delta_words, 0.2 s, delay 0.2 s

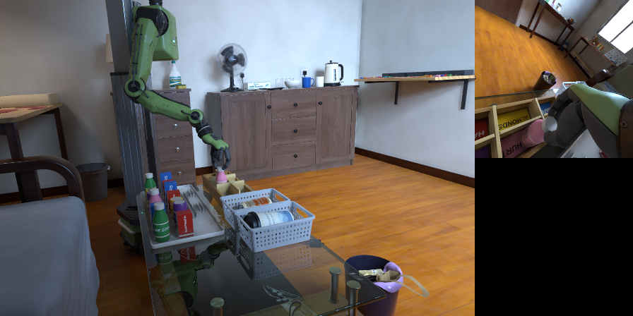R -85 345 1279, -2 100 -6, 85 -2 -53, 29, tips 15 22 125, 24 66 125, 6 67 126, -10 43 56. Base. Camera 903, -1 24 97, 100 4 0

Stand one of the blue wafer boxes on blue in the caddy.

R left 20 up 27 near 3 tipaway 3 cw 11 tipleft 1 open 29t500487500i500517500m500517499r500498507 B500500500
